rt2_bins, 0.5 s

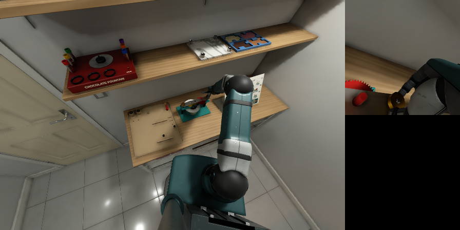R 742 -15 174, 0 0 -100, 100 -5 0, 12, tips 14 29 124, 15 66 125, 7 45 70. Base. Head 10 58. Camera 8 184 963, 52 9 -85, 17 -99 0

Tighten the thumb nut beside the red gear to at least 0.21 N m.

0 128 128 128 128 128 128 217 115 112 133 135 143 132 128 128 128 128 128 128 128 128
